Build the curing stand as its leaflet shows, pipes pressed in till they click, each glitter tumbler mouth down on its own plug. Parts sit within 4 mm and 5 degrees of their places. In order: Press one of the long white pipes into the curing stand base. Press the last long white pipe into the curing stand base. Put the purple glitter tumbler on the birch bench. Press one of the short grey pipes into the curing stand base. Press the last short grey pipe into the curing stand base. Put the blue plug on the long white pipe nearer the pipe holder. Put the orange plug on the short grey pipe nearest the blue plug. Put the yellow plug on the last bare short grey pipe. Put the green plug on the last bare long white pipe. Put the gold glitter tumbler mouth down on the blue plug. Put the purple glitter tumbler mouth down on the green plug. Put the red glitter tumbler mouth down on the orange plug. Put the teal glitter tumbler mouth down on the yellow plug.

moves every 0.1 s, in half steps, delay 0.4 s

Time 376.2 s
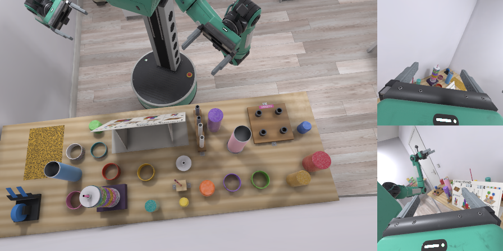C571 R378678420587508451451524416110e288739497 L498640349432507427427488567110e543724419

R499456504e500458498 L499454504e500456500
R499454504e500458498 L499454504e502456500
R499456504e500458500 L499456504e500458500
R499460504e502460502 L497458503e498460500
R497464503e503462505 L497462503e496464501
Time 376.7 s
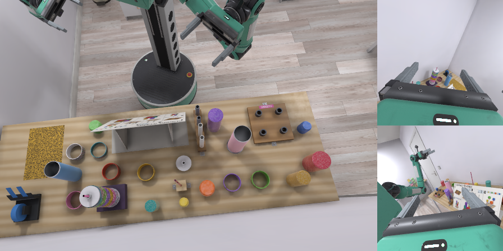C571 R378668420587508451451524416110e288730497 L498630349432507427427488567110e543715419

R497472503e504470509 L499472504e493474503
R499482504e503480505 L499480504e496482501
R500490502e500492500
hold
L499496504
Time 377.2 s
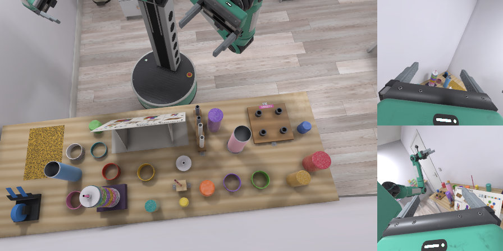C571 R378656420587508451451524416110e288717498 L498618349432507427427488567110e542702419

hold
hold
hold
B502503504
B505508513
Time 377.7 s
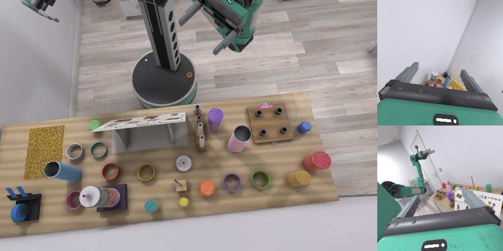C571 R378655420587508451451524416110e288716499 L498617349432507427427488567110e542701419

B509514525
B513521536
B517528545
B521534554
B523538561
B524541567
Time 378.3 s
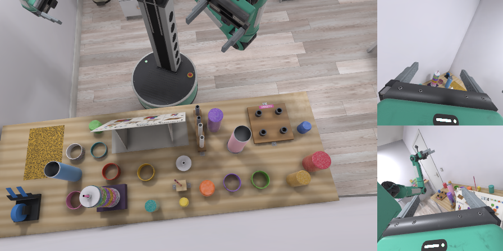C571 R383655416589507455454524414110e291716490 L506617350435507424424489564110e548701421

R502498505 B525544571
B526547576
B527547577
B527546576
B526546574
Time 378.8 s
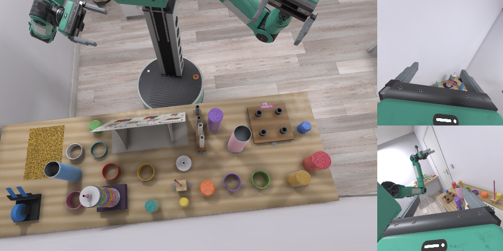C571 R424655389597507478476524406110e320716434 L560617354455507411411488544110e586701437

B525544571
B523539564
B521535558
B518530550
B515525541
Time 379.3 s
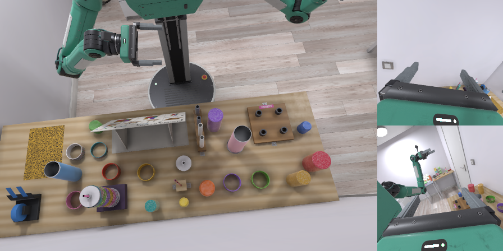C571 R474655373600507504502524403110e357716394 L614617376480507402403488519110e615701459

B512519532
B507511519
B503505509
hold
hold
